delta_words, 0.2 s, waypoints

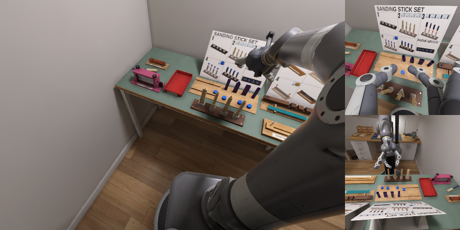R 355 433 588, 5 73 69, 96 14 -22, 27, tips 0 -26 176, 30 125 157, 0 24 178, -30 125 157. Base. Camera 715, 0 82 58, 100 0 0

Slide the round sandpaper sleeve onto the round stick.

R right 50 down 7 away 14 tipnear 5 ccw 1 tipright 1 open 1t500500500i500500500m500501500r500500500 B500500500
